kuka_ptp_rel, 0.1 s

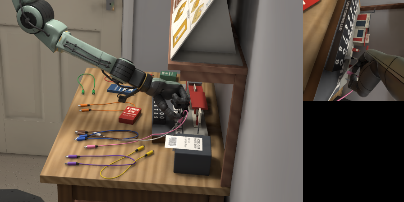R joints 22 17 54 57 -18 -130, 719 -224 71, 54 -60 -59, 75 66 1, 0, tips 22 42 129, 25 65 132, 8 53 78, -14 51 69. Torso joints 829. Camera 402 -1720 866, 12 89 -44, 99 -11 5

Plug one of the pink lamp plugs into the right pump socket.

PTP_REL {A1 -0.01, A2 0.23, A3 -0.94, A4 2.10, A5 0.35, A6 -2.18}
GRIP(0.3)
SET_thumb({thumb_x 0.1, thumb_y -1.2, thumb_z 0.5})
